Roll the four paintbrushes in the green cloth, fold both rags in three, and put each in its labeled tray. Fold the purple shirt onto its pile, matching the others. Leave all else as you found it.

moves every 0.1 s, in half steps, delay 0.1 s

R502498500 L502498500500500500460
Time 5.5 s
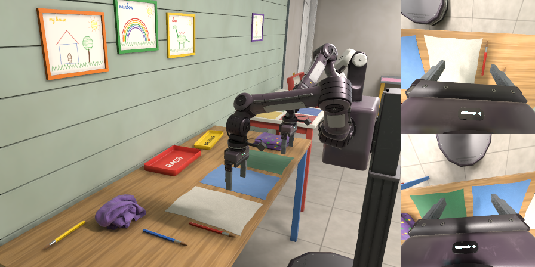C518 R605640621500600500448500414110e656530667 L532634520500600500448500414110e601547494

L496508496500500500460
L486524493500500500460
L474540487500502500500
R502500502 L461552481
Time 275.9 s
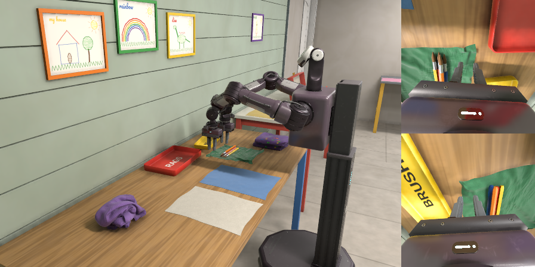C518 R537670729500600500585500448024e607574741 L516670698500600500414500552024e541572632

L502504498
hold
hold
R500506500 L502506500
R500516500 L500514500
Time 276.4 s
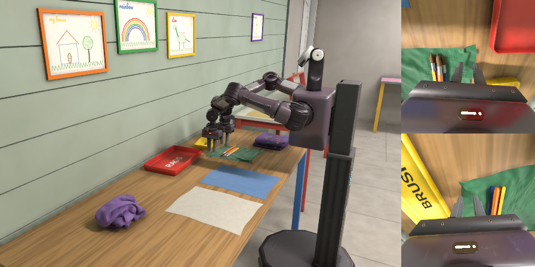C518 R537671729499600500585501448024e607574741 L516672699500600500414500552024e541573632

R500520500500498498500 L500520500
R500518500 L500518498
R500510498
R502502498 L502500498
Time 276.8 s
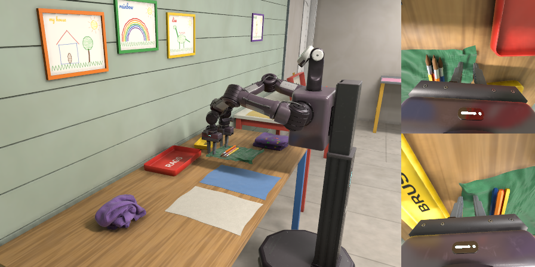C518 R536676729501600500586500449024e605577740 L516676699500600500414500552024e541576633

hold
hold
hold
L502500498
R502502500 L502502498
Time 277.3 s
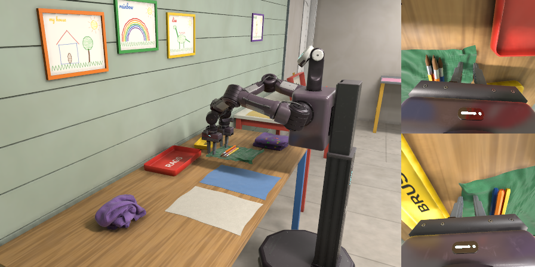C518 R536676729500600500586500449024e605577740 L516676699500600500414500552024e541576633

R502506498 L502504498
R504506498 L502504498
R504506500 L502504498
hold
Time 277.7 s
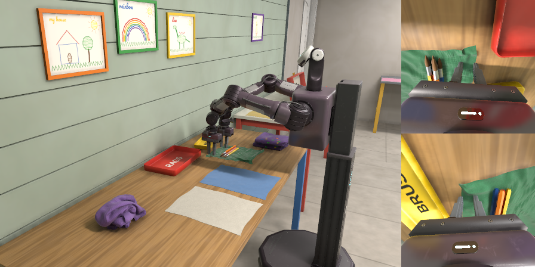C518 R536677729500600500586500449024e605578740 L516677699500600500414500552024e541576633

hold
R504506500500500500497 L502502498500500500497
R504508500500500500496 L502504498500500500496
R504508498500500498508 L502504498500500500508
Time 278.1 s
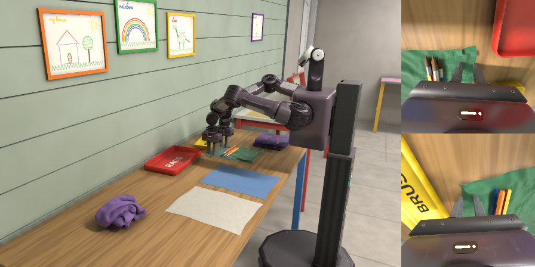C518 R536677729500600500586500449024e605578741 L516677699500600500414500552024e541576633

R504506498
R504506500500500500497
L502502498500500500497
R504508500
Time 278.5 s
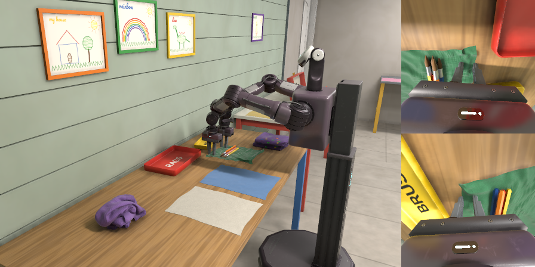C518 R536677729500600500586500449021e605578740 L516677699500600500414500552022e541577633

R504508498500500498497
hold
R504506498500500500497 L502504498500500500508
L502504498500500500497
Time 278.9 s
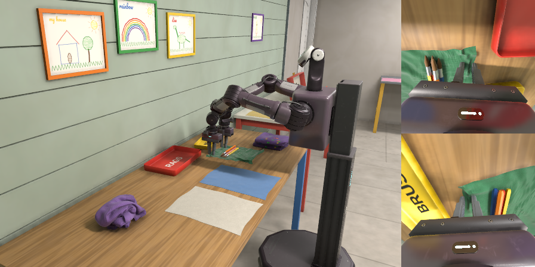C518 R536677729500600500586500448012e605578740 L516677699500600500414500552017e541576633

R504508500500500498497 L502502498
hold
R504508498500500500497 L500502500500500500497
L500504500500500500497
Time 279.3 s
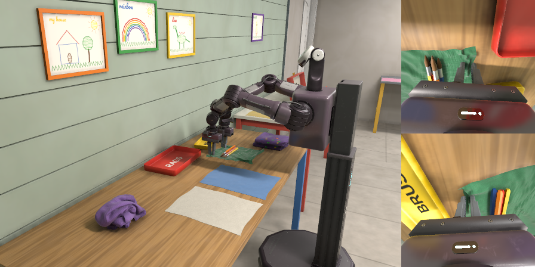C518 R536677729500600500586500448004e605578740 L516677699500600500414500551014e541576633

hold
R504506500500500498497 L502502498
hold
R502508500 L502504498500500500497
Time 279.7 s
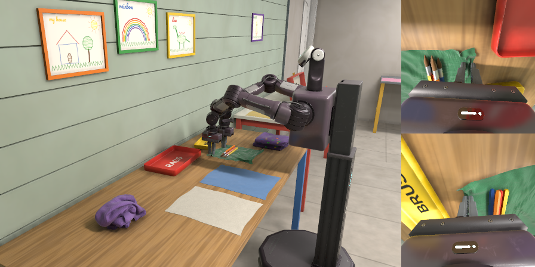C518 R536677729500600500586500448002e605578740 L516677699500600500414500552012e541577633

hold
L502504498500500500497
R502506500500500500508
hold
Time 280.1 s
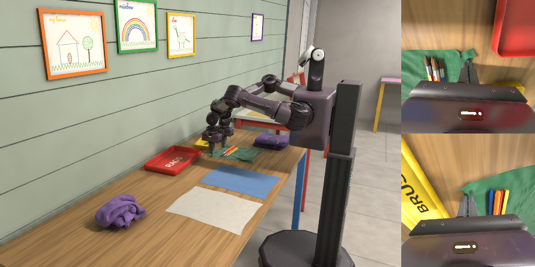C518 R536677729500600500586500448001e605578740 L516677699500600501414499551002e541577633

R502508500
hold
hold
R504506500
hold
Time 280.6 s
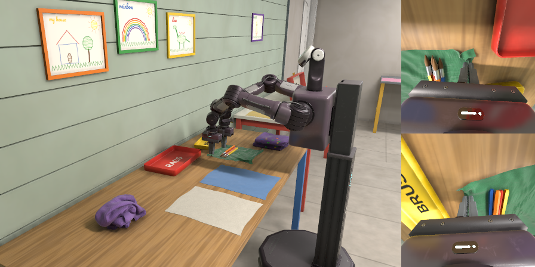C518 R536677729500600500586500448002e605578740 L516677699500600501414499551002e541577633

hold
R502508500
hold
hold
R504500498502500502490 L504496498500500502500
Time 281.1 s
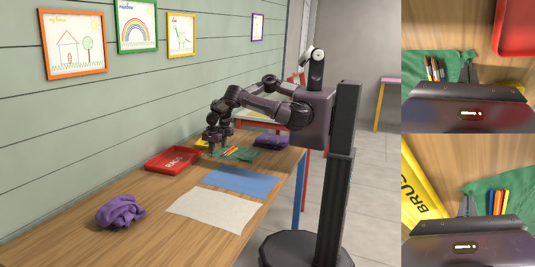C518 R536677729500600500586500448002e605578740 L516677699500600501414499551002e541577633

R506494498504500504500 L506488496502500506500
R508484498504500508500 L506480496504500508500
R510476496504500510500 L510476494504500508500
R512478494504500510500 L512480492506500508500
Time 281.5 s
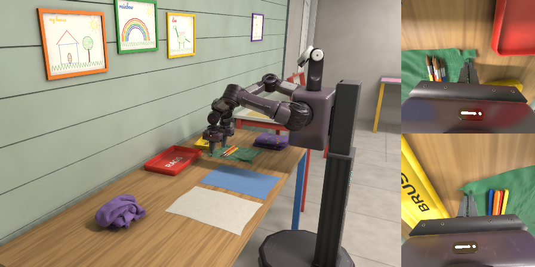C518 R537675728497600502586504448002e607577742 L517675698496600502414496551002e540574630

R510484494504500510500 L512484494508500508500
R508486494504500510500 L510486494508502508500
R508486496502500510500 L508486494506500508500
R510486496502498510500 L510486494506500508500
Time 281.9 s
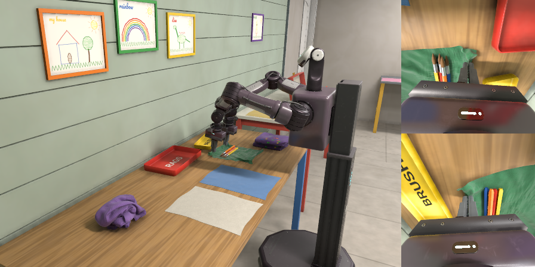C518 R538671727489599505585512449001e611574746 L519671697490599507415488552002e539571624

R512486494504498510500 L512486494506500508500
R510486494504500510500 L510486494508500508500
R510488494502500510500 L512488494508500508500
R510492494502500510500 L512492494506502508500
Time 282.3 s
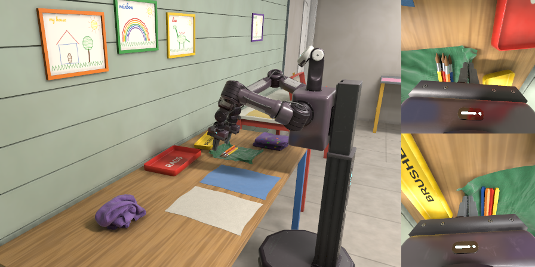C518 R540669726482598508584520450001e615571750 L521668696484598513416480551002e538569619

R510494494504500510500 L512494494506502508500
R510494494504500510500 L510494494506500508500
R510494494504498510500 L512494492506500508500
R510494494504498510500 L512494492508500508500
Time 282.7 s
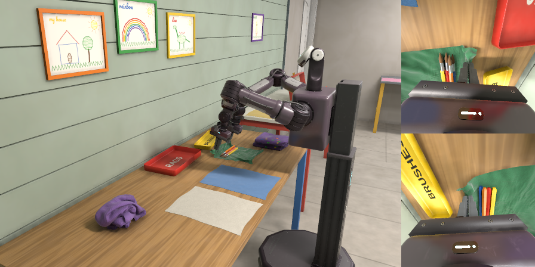C518 R542667725474596510582527450001e619571752 L523667695478596517418472550002e537568615

R512494494504500510500 L512496494508500508500
R512496494504500510500 L512496494506500508500
R510496494504500510500 L510494494506502508500
R510496496504500510500 L510494494506502508500
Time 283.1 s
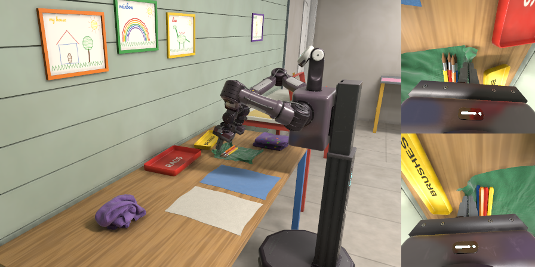C518 R544666724467594513580535452001e622570754 L525666693473594523420465548002e537567612

R510494494504500510500 L512496494506500508500
R510496494504498510500 L512496494506500508500e502494496
R510498496504498510500 L510498494506500510500
R510500496504500510500e502496498 L510500494506500510500
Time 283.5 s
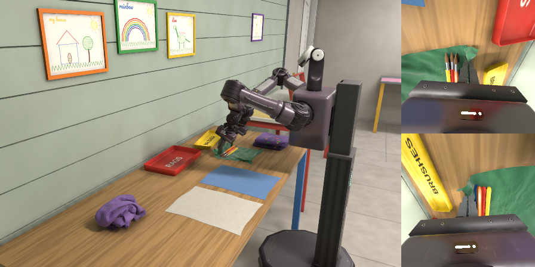C518 R546665723460590516578542454001e624570756 L527665692468591527422458547002e537566609

R508502494506500510500 L510502494506500508500
R508502494506500510500 L510502494506502508500
R510502494504500510500 L510502494506502510500
R510502496504500510500 L510502494506500510500
